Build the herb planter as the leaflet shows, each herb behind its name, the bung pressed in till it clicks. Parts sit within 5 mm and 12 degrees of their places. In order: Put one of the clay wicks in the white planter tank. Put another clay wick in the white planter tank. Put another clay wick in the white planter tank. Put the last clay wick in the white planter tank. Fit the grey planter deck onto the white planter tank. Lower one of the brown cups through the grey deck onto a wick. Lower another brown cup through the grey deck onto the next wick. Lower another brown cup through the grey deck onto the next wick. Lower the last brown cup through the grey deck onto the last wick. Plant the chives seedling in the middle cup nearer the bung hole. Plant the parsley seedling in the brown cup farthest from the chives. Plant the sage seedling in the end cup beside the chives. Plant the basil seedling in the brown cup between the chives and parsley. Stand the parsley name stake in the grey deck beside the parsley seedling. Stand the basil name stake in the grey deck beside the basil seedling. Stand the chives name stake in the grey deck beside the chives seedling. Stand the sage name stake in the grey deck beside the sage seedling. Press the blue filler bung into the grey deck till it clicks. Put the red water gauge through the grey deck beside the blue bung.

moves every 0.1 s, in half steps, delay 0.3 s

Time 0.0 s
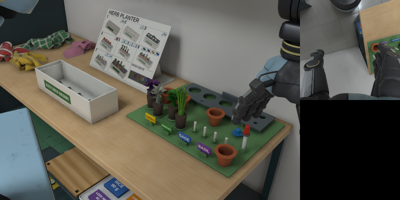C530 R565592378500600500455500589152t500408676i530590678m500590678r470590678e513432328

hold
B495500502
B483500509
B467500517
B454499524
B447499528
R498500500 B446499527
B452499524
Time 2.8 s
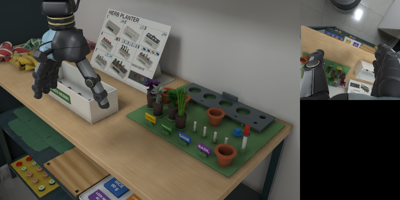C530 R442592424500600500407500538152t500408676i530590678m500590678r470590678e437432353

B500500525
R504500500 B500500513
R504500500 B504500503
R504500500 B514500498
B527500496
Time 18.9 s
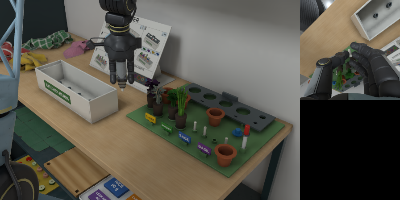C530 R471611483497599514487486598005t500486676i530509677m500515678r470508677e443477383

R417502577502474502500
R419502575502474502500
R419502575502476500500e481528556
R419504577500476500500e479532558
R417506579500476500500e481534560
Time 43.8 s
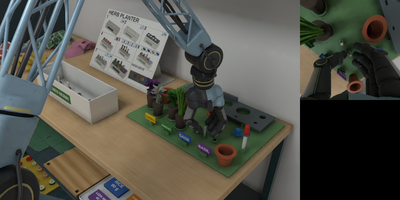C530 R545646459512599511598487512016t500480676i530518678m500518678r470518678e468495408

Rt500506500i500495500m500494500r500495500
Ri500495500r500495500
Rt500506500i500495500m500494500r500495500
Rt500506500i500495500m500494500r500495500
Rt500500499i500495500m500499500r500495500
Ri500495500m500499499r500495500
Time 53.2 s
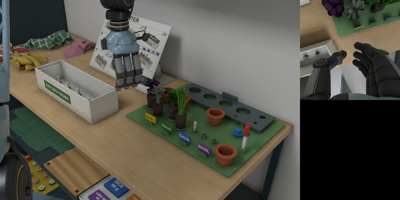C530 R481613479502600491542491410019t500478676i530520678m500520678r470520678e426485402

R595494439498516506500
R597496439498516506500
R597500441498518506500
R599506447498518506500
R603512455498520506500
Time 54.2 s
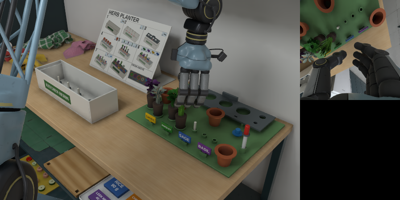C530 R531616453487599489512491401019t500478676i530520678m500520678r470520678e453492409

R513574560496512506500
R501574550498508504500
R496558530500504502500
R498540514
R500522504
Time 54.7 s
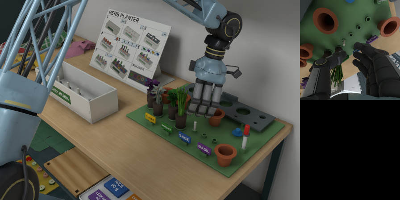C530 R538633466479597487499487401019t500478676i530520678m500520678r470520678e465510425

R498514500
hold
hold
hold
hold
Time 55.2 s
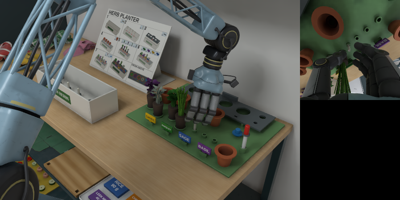C530 R538639468478597487499487401019t500478676i530520678m500520678r470520678e466513428

R502508502
R502518502t500502500i500498500m500498500r500498500
R502526502t500503499m500498499r500498499
R500526500t500502500m500498500r500498500
R500520500
R500514500
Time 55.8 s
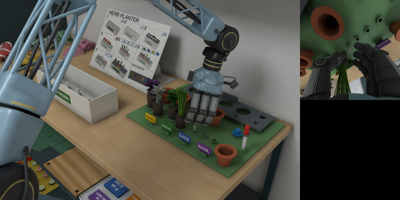C530 R538642468478597487499487401018t500478676i530519678m500519678r470519678e467515429

hold
hold
R500500500t500502500i500498500m500498500r500498500
Rt500505500i500495500m500495500r500495500
Rt500505500i500495500m500495500r500495500
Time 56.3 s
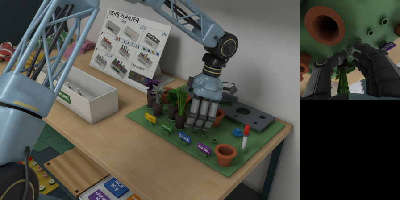C530 R538646468478597488499487401015t500480676i530518678m500518678r470518678e468516430

Rt500505500i500495500m500494500r500495500
Rt500505500i500495500m500494500r500495500
Rt500500499i500495500m500499500r500495500
Ri500494500m500500499r500495500
Rt500504498i500499499m500496498r500499499
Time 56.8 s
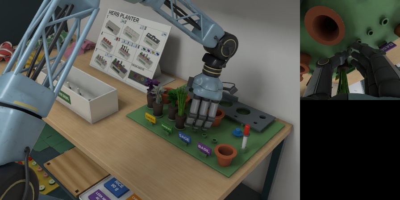C530 R538646468478597488499487401006t500484676i530512678m500513679r470512678e468516430

Rt500506498m500495498
hold
hold
R500488500t500504499
R500474500m500494498
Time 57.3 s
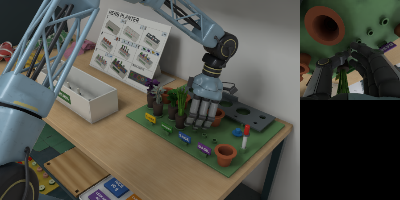C530 R538646468478597488499487401005t500486675i530509677m500514679r470509677e468516430

R500458498
R500448492
R498430476
R495418458502498500500
R481414444504494500500
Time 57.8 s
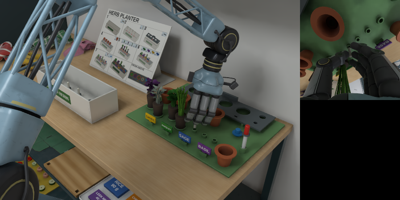C530 R538638468479597488499487401005t500486676i530509677m500514679r470509677e466512427

R467422440504492500500
R445434457504490500500
R424448479502488500500
R408462505500486500500
R398472525498484500500
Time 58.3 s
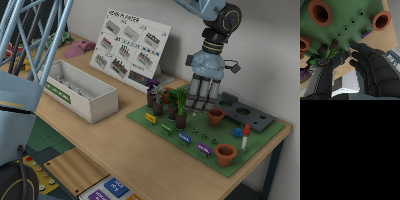C530 R532618455480597491504491400005t500486676i530510677m500514679r470509677e457495412

R395482541498484502500
R397488549498486502500
R399494553498486502500
R401496555498488500500
R403500559500488500500
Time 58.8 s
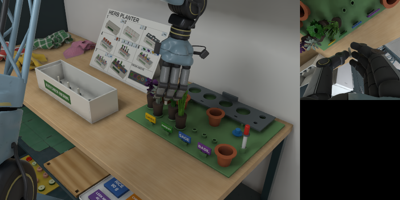C530 R504611463482598488518491402005t500486676i530510677m500514679r470509677e443487404

R405502561500486500500
R407506561498486502500
R407510563498488500500
R409516565500488500500
R411518567500488500500
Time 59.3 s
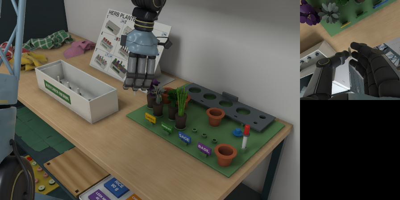C530 R482611477483597485528490405005t500486676i530510677m500514679r470509677e433488406

R415524567498486500500
R417530569498486500500
R419536569500486500500
R425542571500488500500
R429550571500488500500
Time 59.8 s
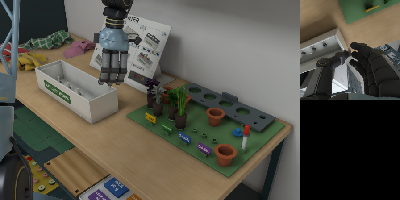C530 R457618496486597481541487409005t500486676i530510677m500514679r470509677e424494416

R435558569500488500500
R447564557500490500500
R461564545502494500500
R478554528502496500500
R490538512
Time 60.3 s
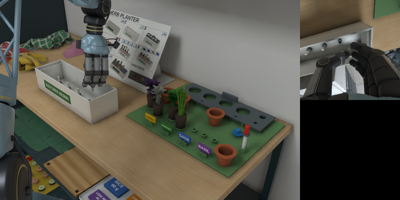C530 R441630512489597478549486414005t500486676i530510677m500514679r470509677e417508430

R498522502
R500512500
R500506500
hold
hold
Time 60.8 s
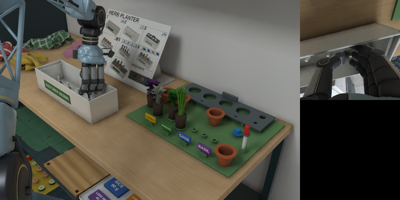C530 R438640516490597478551486415005t500486676i530510677m500514679r470509677e416514435

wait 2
R502504502
R502510502498500500500
R502514502
R500514500
R500516498
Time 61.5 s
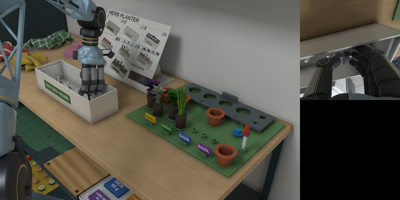C530 R438641516489597478551487415005t500486676i530510677m500514679r470509677e416515436

R500518498
R500516500
R502508500t500502499m500495498
R502502500t500501500m500498500
Rt500499500m500501500
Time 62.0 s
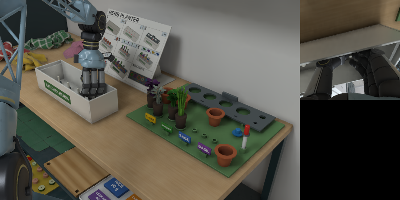C530 R438645516489597477551486415005t500486676i530510677m500514679r470509677e416517438

R500500500i500501500r500501500
Rt500499500i500502500m500501500r500502500
Rt500499500m500501500
R500500500t500496500i500504500m500503500r500504500
Rt500495499i500506500m500504499r500507500
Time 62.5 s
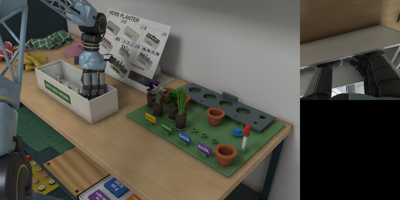C530 R439646516489597478551486415008t500484676i530510677m500515679r470509677e416517438

Rt500496499i500506500m500503499
Rt500498500i500504501m500501500
Rr500502501
Rm500499500
Ri500501500
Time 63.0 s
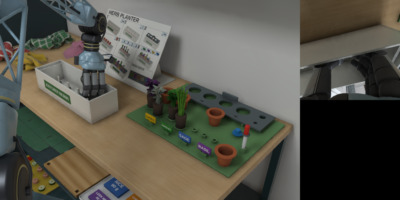C530 R438646516489597478551486415015t500480675i530516677m500519678r470516677e416517438

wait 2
R500484500
R500468500
R500450500
R502440498498498500500
R514426500498492498500
R528416500498486496500
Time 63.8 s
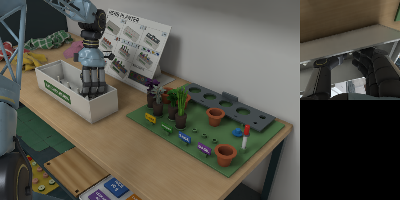C530 R438640516489597478550486415015t500480676i530518678m500518678r470518678e416515436

R548422501498476494500
R568436503496466494500
R580454505496462492500
R584466507498462492500t500499500i500501500m500501500r500502500
R584476507498460492500
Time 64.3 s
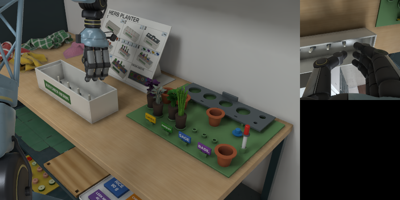C530 R450620516498597475566482427015t500480676i530518678m500518678r470518678e419509431

R590484511500460490500
R592494513500462490500t500499500
R594498513502462492500
R598504513502460494500
R600510511502460494500
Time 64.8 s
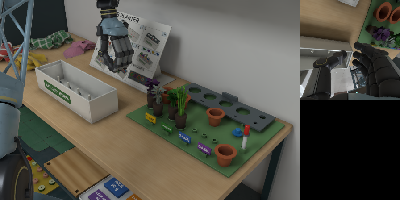C530 R471615519513596476584477451017t500479676i530519678m500519678r470520678e426510432

R600514509504462494500
R602518509506462494500
R606522505506460494500
R608526503506460496500
R608530501506460498500
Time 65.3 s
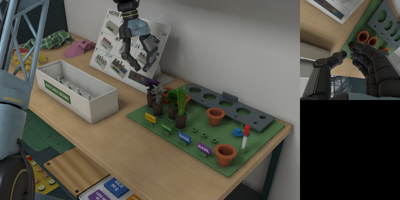C530 R500618522525596486595473486017t500478676i530519678m500519678r470520678e436511433

R610534500506462498500
R608536495506462500500
R610534494506460500500
R612530490506460502500
R612526488506462504500
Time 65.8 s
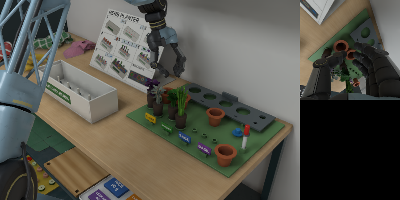C530 R525625522528596497595472515017t500478676i530519678m500519678r470520678e451513433

R614520486504462504500
R616512484504462504500
R616504484504462506500
R614500484502462508500
R602506485502466506500
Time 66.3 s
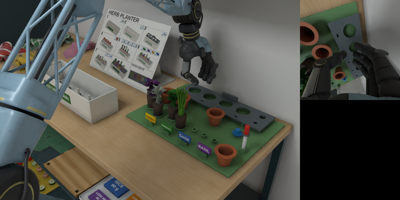C530 R554631519524597509585474547017t500478676i530519678m500519678r470520678e475517428

R582518487502474506500
R550526491502484504500
R526530494502492502500
R510524500i500502500
R506518502
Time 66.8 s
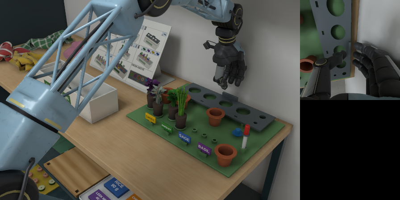C530 R577634516516598515570478568017t500478676i530517678m500519678r470520678e496527422

Ri500503500m500501499
hold
Ri500504501
Ri500504501m500503501
R504506502498502502500t500502500i500501501m500501501r500499500
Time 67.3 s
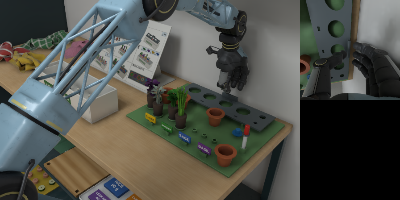C530 R578637515517597517569476568016t500478676i530518678m500517677r470519678e497528422

R506520500506502492500t500503499i500499500m500501500r500498499
R506534498514502484500t500504498i500498499m500499499r500497499
R502528496510502488500t500501500i500499500m500499500r500499500
hold
Rm500500501
hold
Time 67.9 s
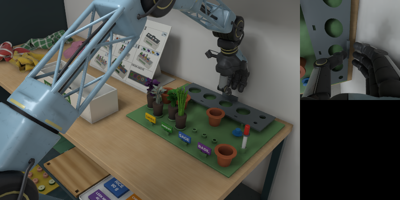C530 R579641515524594523567466566013t500481675i530517678m500518677r470517677e495524421

hold
hold
hold
R498500500
hold
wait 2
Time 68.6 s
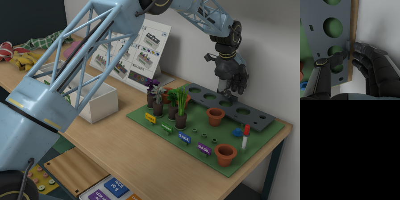C530 R579642515525594523567466566014t500480676i530517678m500518678r470517678e495524421

R498510500
R498518500500498500500
R498522500
R500516500500500502500
R496510498494500508500
R494506494486500516500
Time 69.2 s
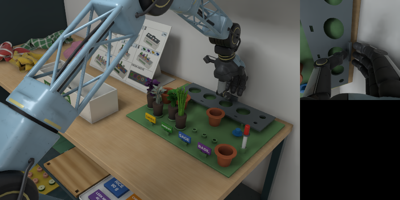C530 R578645515524594523567466566014t500480676i530517678m500518678r470517678e495525421

R494506494482500520500
R494504494480500520500
R494504494482500518500
R494502496484500516500
R498502496490500510500
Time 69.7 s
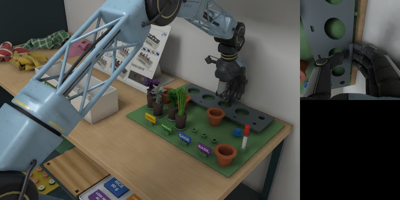C530 R577646514511599511570485570014t500480676i530517678m500518678r470517678e499533424

hold
hold
Rt500501500i500498500m500498500r500498500
Rt500505500i500495500m500495500r500495500
R498500500i500495500m500495500r500495500
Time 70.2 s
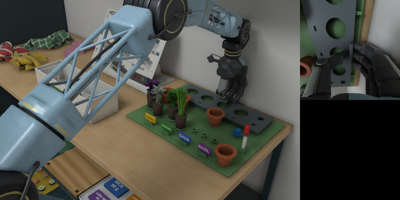C530 R576647513505600505571493570014t500481676i530517678m500517678r470517678e502540426

Rt500505500i500494500m500494500r500495500
Rt500505500i500499500m500498500r500500499
Rt500505498i500497498m500497498r500496498
Rt500515493i500491496m500491496r500491496
Rt500524487i500485493m500486493r500485494
Rt500525486i500484493m500485493r500485494
Rt500525486m500485493r500485494
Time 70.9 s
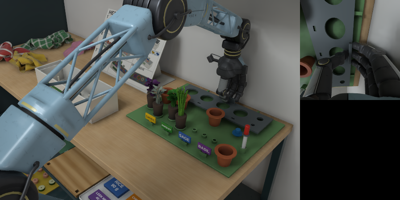C530 R576647513505600505571493570005t500485676i530514678m500514678r470514678e502540426

Rm500485494
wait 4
R502500502
hold
hold
hold
R502488500502500498500
R502476502
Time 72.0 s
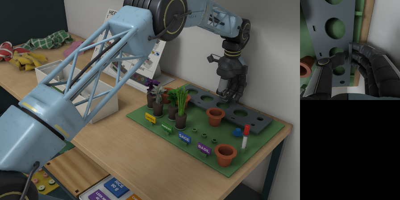C530 R576647513505600505571493570003t500486675i530512678m500513678r470513678e502541426

R502464502504500496500
R502460502504500496500
R500456500
R498458500
R496466500500500500500
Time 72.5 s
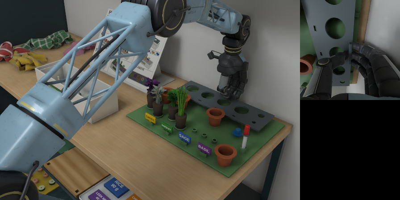C530 R577641514508599507571490570003t500486675i530512678m500512678r470512678e501536425

R496474498
R496486496
R498492496
hold
hold
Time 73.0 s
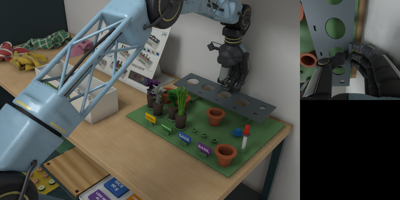C530 R576634513508599508571489570003t500486675i530512678m500512678r470512678e499532423

hold
R488494492
R476488480
R462484469
R455486463502500498500
